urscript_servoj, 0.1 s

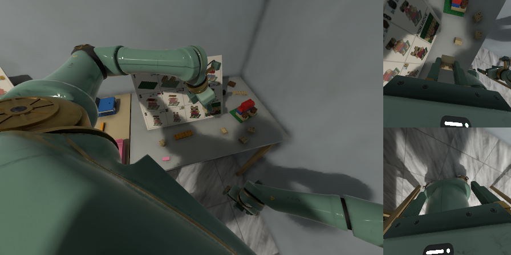R joints 80 10 -135 97 -138 57 -87, 322 -69 635, 0 0 -100, 0 -100 0, 110. L joints 79 63 -73 128 97 -95 71, 461 236 945, 33 -13 -93, -37 -93 0, 30. Torso joints 289. Base. Head 40 54. Camera 141 47 1314, 44 37 -81, 64 -77 0
servoj([1.3942, 0.1672, -2.3549, 1.6965, -2.4148, 0.9922, -1.5128]) # right
rq_move(0) # right
servoj([1.3813, 1.1019, -1.2693, 2.2376, 1.6893, -1.6524, 1.2385]) # left
rq_move(185) # left
set_torso([0.289])
set_base([0.000, 0.000, 0.0000])
set_head([0.6993, 0.9510])

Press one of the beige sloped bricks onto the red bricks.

servoj([1.3945, 0.1663, -2.3551, 1.6983, -2.4169, 0.9943, -1.5104]) # right
servoj([1.3808, 1.1048, -1.2686, 2.2405, 1.6890, -1.6513, 1.2383]) # left
rq_move(207) # left
set_base([0.021, -0.018, -0.0162])
set_head([0.6981, 0.9513])
